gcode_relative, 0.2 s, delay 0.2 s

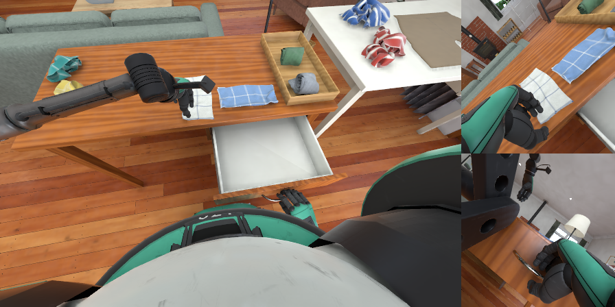R 167 -226 683, 71 18 -68, 65 19 74, 27, tips 16 26 124, 21 68 125, 4 67 125, -12 68 122, -28 70 109. L 473 54 882, 0 -1 -100, -99 17 0, 26, tips 15 -26 124, 21 -67 125, 4 -67 125, -13 -68 122, -27 -70 110. Base. Head -10 58. Camera 118 -12 1273, 41 -9 -91, -17 -98 2

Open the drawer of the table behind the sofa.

T1 G91 G1 X-13.5 Y-5.1 Z19.8 A0.0 B-0.3 C-0.3 S34.1
T1 M100 (thumb) -0.5 -1.6 0.0
T1 M100 (index) 0.0 2.1 0.0
T1 M100 (middle) 0.0 2.4 0.1
T1 M100 (ring) 0.0 1.9 0.0
T1 M100 (little) 0.0 2.0 0.0
T2 G91 G1 X3.0 Y-0.1 Z0.7 A0.0 B0.0 C0.0 S33.9
T2 M100 (thumb) 0.0 2.1 0.0
T2 M100 (index) 0.0 -2.0 0.0
T2 M100 (middle) 0.1 -2.8 0.0
T2 M100 (ring) 0.0 -2.0 0.0
T2 M100 (little) -0.1 -2.0 0.0
